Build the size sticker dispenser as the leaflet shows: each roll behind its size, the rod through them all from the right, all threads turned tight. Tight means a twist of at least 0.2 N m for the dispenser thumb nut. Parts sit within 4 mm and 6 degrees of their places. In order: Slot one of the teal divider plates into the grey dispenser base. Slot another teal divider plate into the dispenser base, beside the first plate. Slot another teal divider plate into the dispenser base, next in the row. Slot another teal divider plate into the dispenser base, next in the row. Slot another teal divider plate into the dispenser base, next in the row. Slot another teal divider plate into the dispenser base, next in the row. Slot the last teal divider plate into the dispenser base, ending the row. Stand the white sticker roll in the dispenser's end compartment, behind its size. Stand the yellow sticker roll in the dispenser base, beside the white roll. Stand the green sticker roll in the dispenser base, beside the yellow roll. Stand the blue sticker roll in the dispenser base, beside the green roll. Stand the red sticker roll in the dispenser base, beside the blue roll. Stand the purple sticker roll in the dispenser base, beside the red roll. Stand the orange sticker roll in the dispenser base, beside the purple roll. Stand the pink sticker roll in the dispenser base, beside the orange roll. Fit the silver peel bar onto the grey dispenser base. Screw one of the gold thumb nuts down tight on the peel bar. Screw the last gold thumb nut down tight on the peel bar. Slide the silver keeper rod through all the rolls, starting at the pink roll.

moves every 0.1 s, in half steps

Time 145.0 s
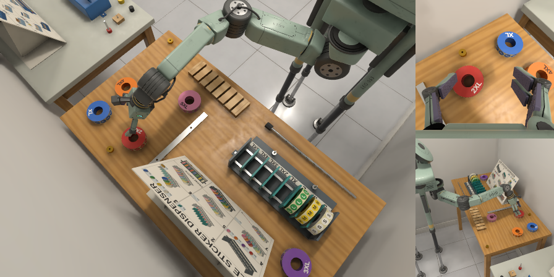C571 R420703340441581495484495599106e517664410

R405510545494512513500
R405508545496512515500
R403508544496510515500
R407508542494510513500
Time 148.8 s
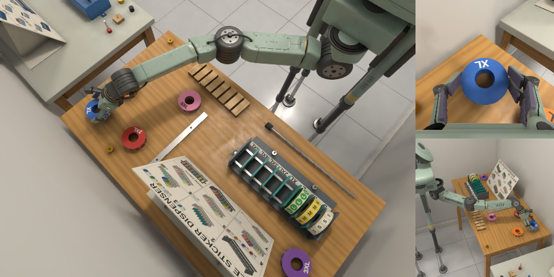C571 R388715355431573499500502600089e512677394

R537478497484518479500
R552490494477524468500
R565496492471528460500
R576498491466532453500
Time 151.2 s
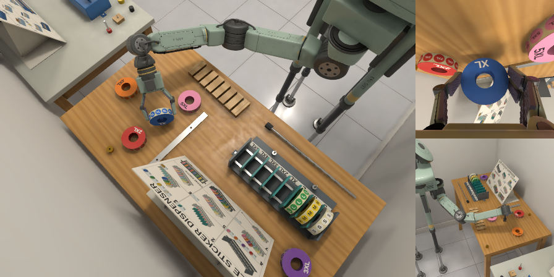C571 R450712348520571432596500527089e519693420

R500514500
R500520500
R500518500503500500517
hold
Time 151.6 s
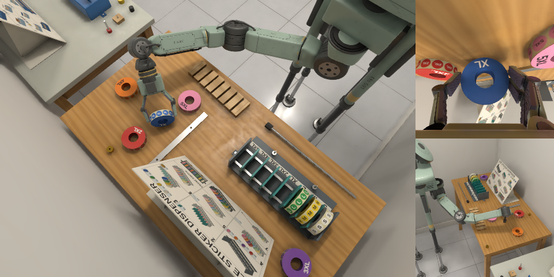C571 R450716348520571433596499527093e520695420

R500502500500500500500
hold
hold
hold
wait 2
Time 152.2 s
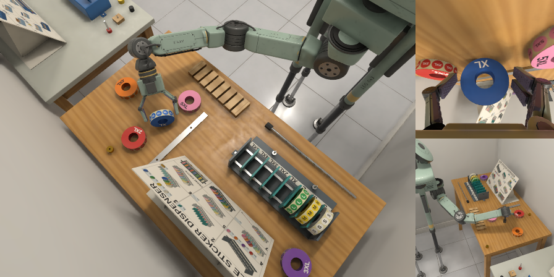C571 R450716348520571433596500527106e520695420

R500488503
R500472506
R498454509502496501500
R497446510503490505500
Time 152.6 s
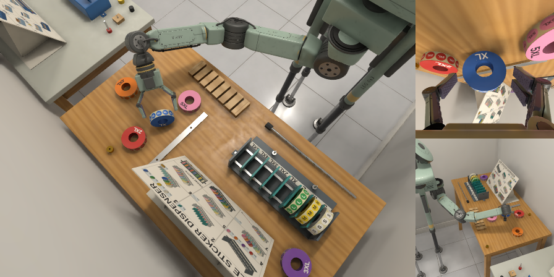C571 R450708349520572434596500530106e519691420

R499460507507478511500
R500478500509466518500
R501488496513454524500
R504492495517444530500
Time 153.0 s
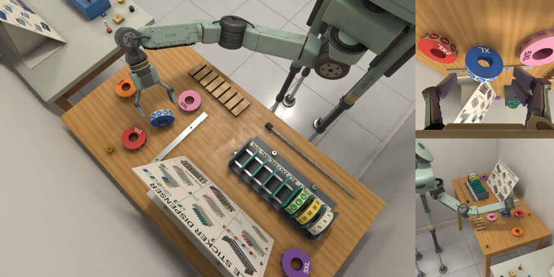C571 R450703349526580447582511556106e516682413

R504492495518440531500e487444453
R502492494518438531500e494440458
R501490496518438531500e498442465
R501490496517438533500e501448477
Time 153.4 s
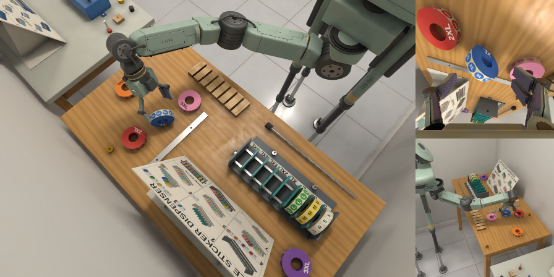C571 R450702348525592471543516589106e514670403

R500488494519436534500e506452487
R501486493518438531500
R502482488517440530500
R502480486515444528500
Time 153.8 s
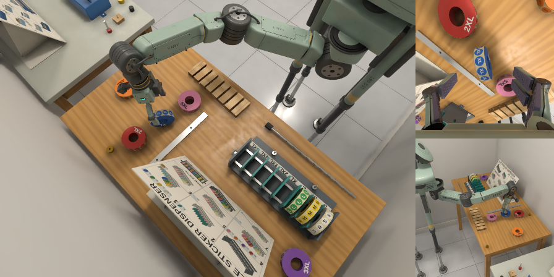C571 R450698346511599493494508599106e515661401

R502480488512458523500
R502484491510470516460
R500496494507480511460
R500506497502490504460
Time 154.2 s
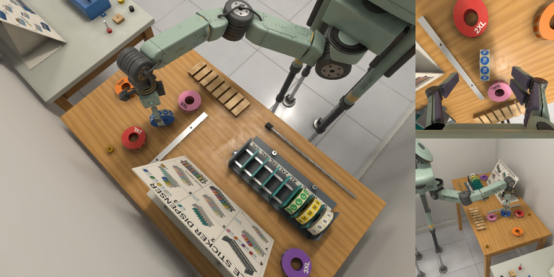C571 R451696345500600500473500596098e516657402

R500506500499498502460
R500502500500500500460
R500500500500500500460
hold
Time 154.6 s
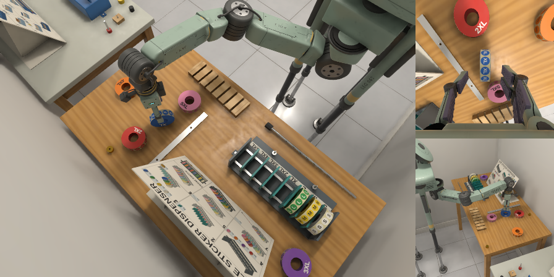C571 R451697345500600500472500596063e516658403

hold
hold
hold
hold
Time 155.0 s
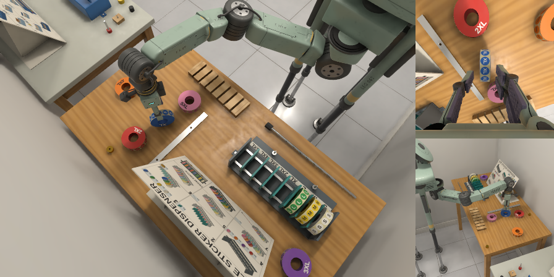C571 R451697345500600500472500596046e516658403

R502508501
R503516500
R502528501500502500500
R500538500
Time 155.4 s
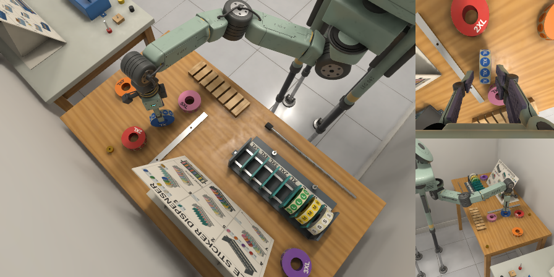C571 R451701345500600500473500596045e516659404

R500534500
R500522500
R502510501
hold
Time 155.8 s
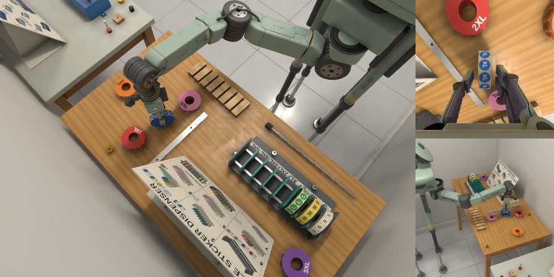C571 R451705345500600500473500596046e516662405

hold
R500500500500500500460
R500500500500500500460
R500500500500500500460
R500500500500500500461
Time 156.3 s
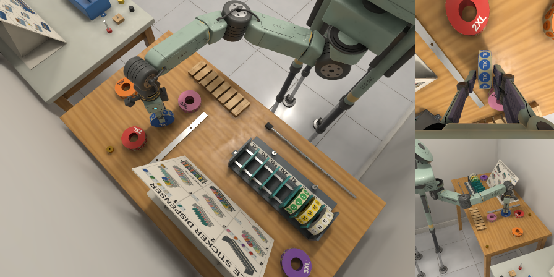C571 R451705345500600500473500596031e516662406

hold
hold
hold
hold
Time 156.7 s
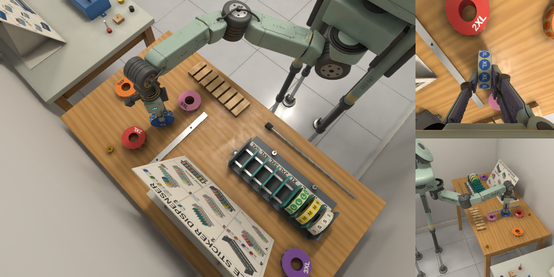C571 R451705345500600500473500596025e516662406

hold
hold
R500486500
R503472497
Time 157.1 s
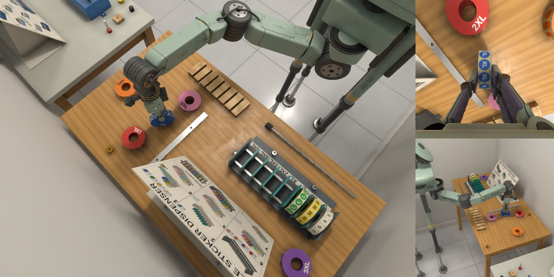C571 R451704345500600500473500596024e516662405

R519462487500496500500
R535458477500494500500
R555456465500492500500
R573454454501490498500
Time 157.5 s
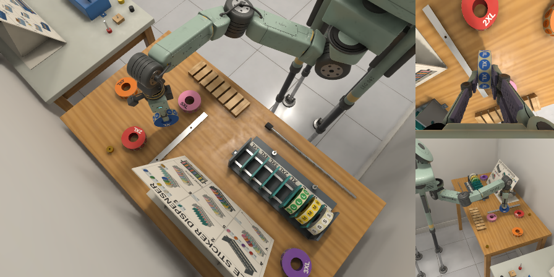C571 R458696340500600500469500595024e517657405

R581452448501488498500
R581452448498488499500
R579454449498488499500
R583454447501488498500
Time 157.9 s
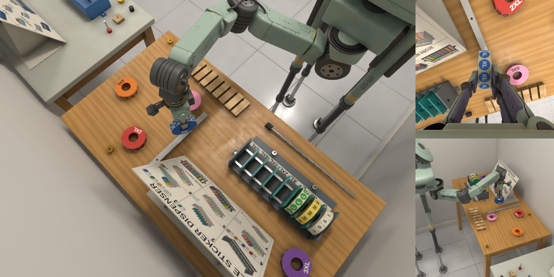C571 R474687330499600500462500592024e519651404

R582456446501488498500
R583460445498488499500
R585466446498488499500
R589472444500486497500
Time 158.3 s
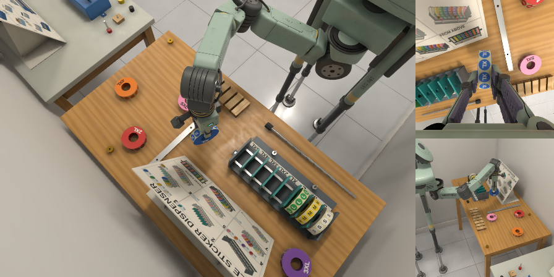C571 R495677317499600500452500588024e520645399

R586478444501486498500
R587486443500488500500
R590492442498488499500e499492457
R589498444498488499500
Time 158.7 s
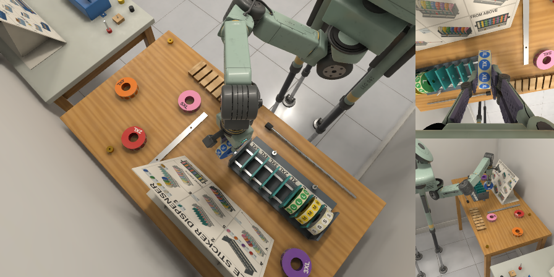C571 R514673305499600500444499583024e521641390

R590504442498488499500
R587510443500488500500
R586514444500488500500
R587518443500488500500
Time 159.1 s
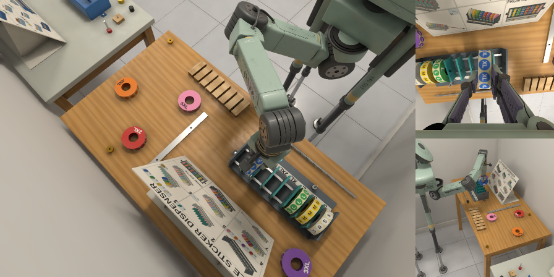C571 R532675293499600500437499578024e522639378

R586518444498488499500
R586518444498488499500
R575514451498490499500
R562512461498490499500e506516443
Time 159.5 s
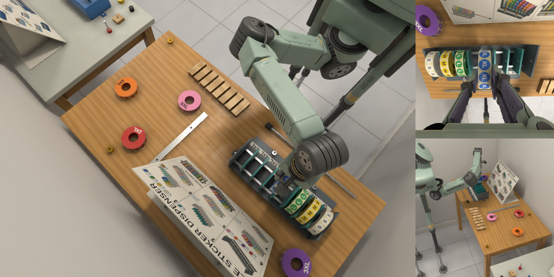C571 R553679280500600500430500571024e525638364

R538514477e495532459
R516518490500498500500e491530477
R505512497
hold
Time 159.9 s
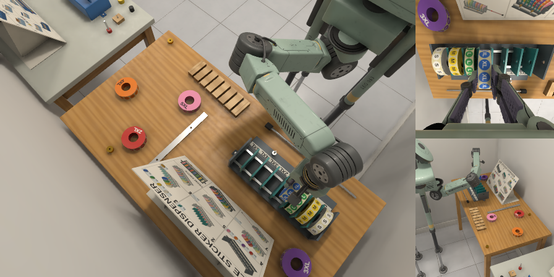C571 R558683277500600500428500569024e524643358

hold
hold
R497508500
R497520500
R497540500498500499500
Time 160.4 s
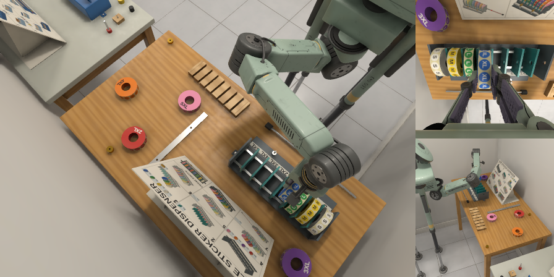C571 R558684277500600500428500569024e524644358

R499554502
R499558502
R500552500
R502538501
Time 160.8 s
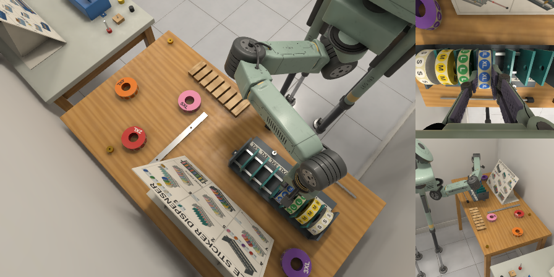C571 R558697277500600500428500569024e521650359

R500520500
R500508500
hold
hold
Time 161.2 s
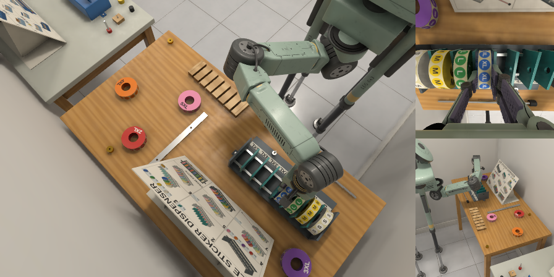C571 R558700277500600499428501569024e520651359

hold
R500500500500500500510
R500500500500500500506
hold
hold
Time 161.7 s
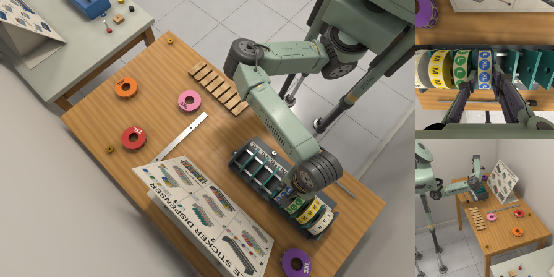C571 R558700277500600500428501569031e520651359

hold
hold
R500486500
R498470499
R493452502500498500500
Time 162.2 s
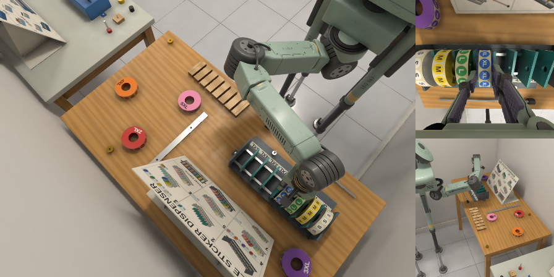C571 R557697277500600499428501569031e521649359

R484444507500494500500
R463456516500484500500
R438472524500474500540
R417482530500466500540
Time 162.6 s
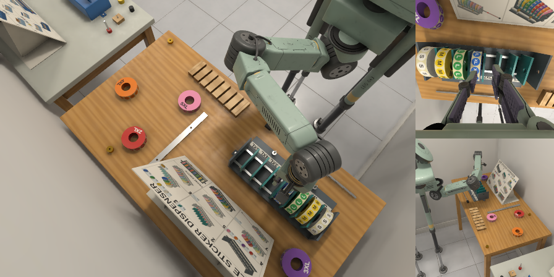C571 R552688279500600499422501563031e520648364

R407482537502462501540
R401484540502460501540
R403486538502460501540e491508542
R403488538502460501540e498494540
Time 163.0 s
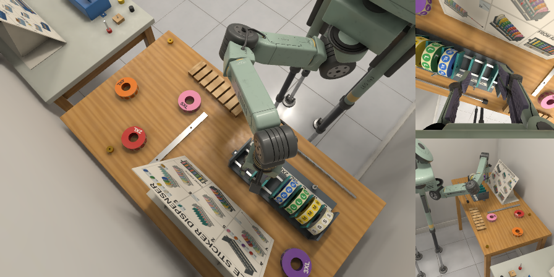C571 R528683288500600500406500534060e517651374

R403490538503458503540e499496533
R400492539505458504537e498498524
R400498539509458505500e505484519
R400502539510458506500e507482514
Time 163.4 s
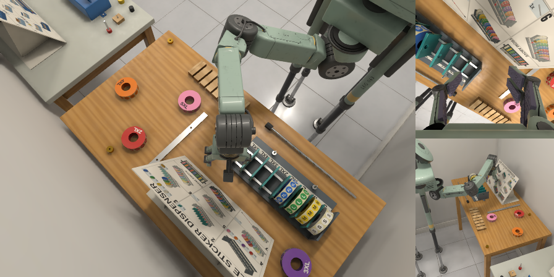C571 R506682297498600504400498503095e517649380

R400504539511458509500
R400510539514458512500
R403516538517460511500
R400520539518458513500
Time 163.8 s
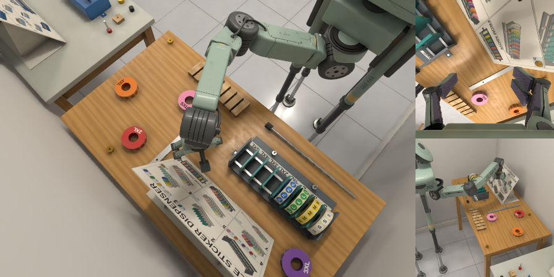C571 R484684306490599512404494471106e517649381

R401526537520458517500
R405530535521460518500
R404534537523460519500
R404538537525460523500
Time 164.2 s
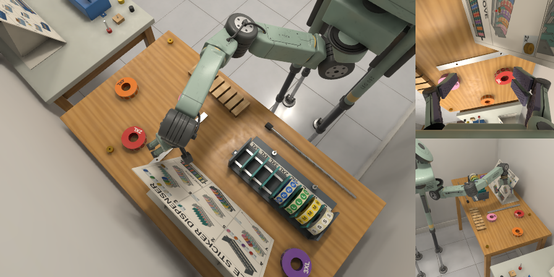C571 R463690314474594522419491442106e517651381

R404540537525460523500
R405542535525460523500e490526518
R408540532525462523500e490528518
R411540532525462523500
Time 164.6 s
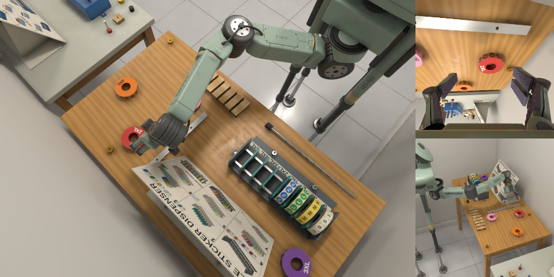C571 R442699322452583528441493420106e515655384

R415538530523464522500
R431530523519470518500
R452524514512478513500
R472526508506486508500
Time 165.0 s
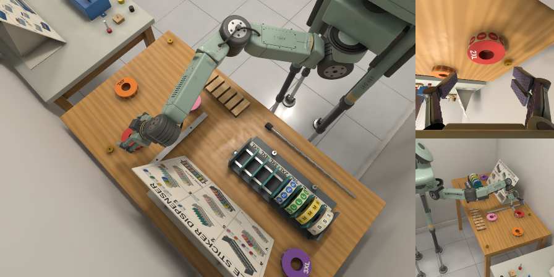C571 R426705328436572527460500408106e514659387

R489526501
R497518497500496503500
hold
R501500498500500500500
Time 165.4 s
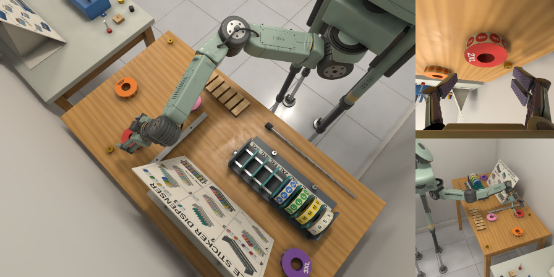C571 R425709328434570526464500407106e514660388

R500498500
hold
hold
hold
R498510499
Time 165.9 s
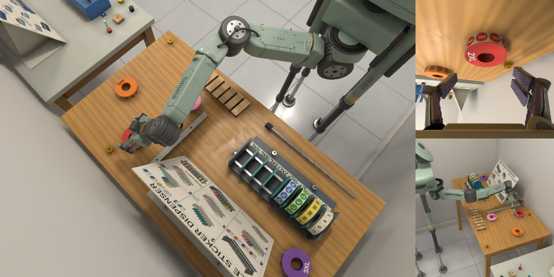C571 R425709328434571526463500407106e514660388

R496522499
R494538500
R497548500
R500544500
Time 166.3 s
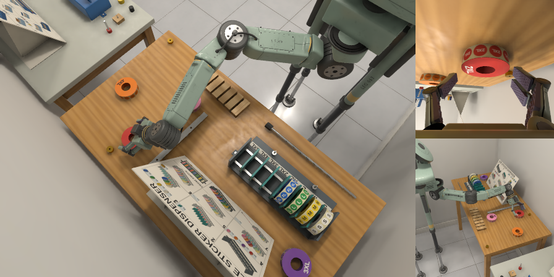C571 R424718328434571526463500407106e513664388

R501528498
R500514500
hold
hold
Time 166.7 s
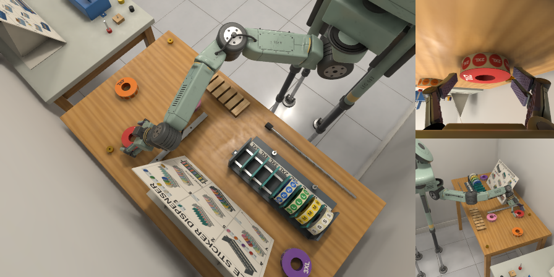C571 R424721328434571526463500407106e513666388

R500498500500500500460
R500498500500500500460
R500500500500500500460
R500500500500500500460
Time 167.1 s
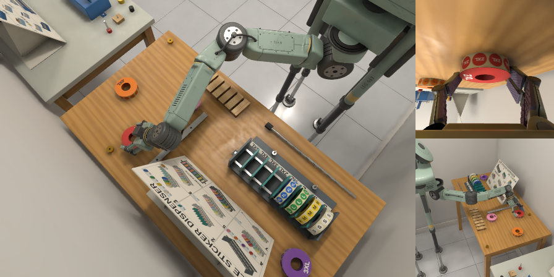C571 R424720328434571526463500407090e513665388

R500500500500500500460
R500500500500500500490
R500500500500500500490
R500500500500500500490
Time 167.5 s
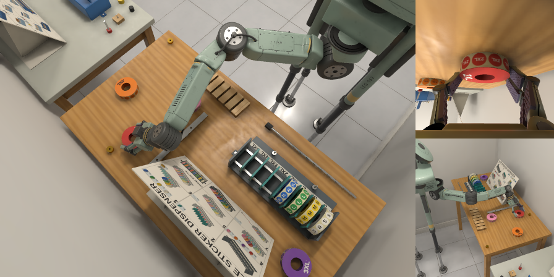C571 R424720328434571526463500407089e513665388

hold
hold
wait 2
R500488500
R502474501
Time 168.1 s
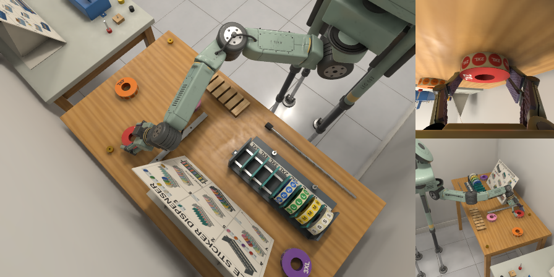C571 R424719328434571526463500407089e513665388

R510462501495502496500
R522458502491506492500
R541464503486510486500
R563472506478514479500e506490536
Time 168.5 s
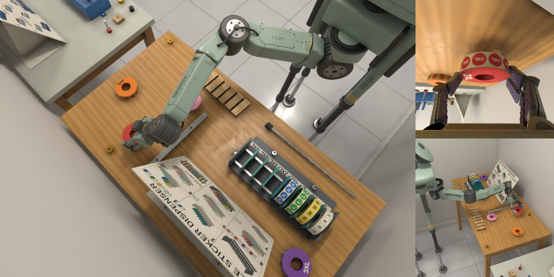C571 R427712328438574524461497408089e514660391

R580474507471518473500
R592474509465522468500
R600472508463524463500
R602472510463522463500
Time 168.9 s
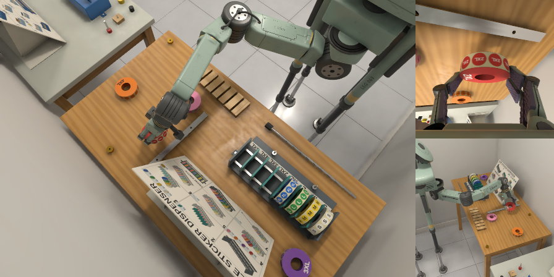C571 R446706330457590512447486417089e516659403

R604478509461522462500
R604486509460524461500
R603492508461524462500
R607498509461524462500
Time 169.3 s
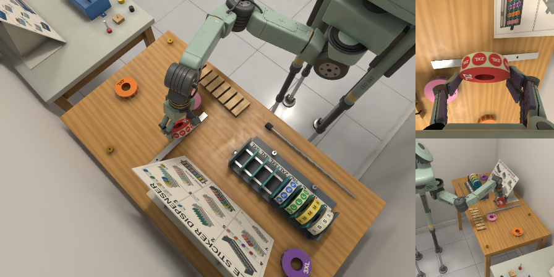C571 R471702332486598486427480435089e520665419

R607506509461524462500
R607512506460524461500
R604518507460522461500
R603522508461522462500
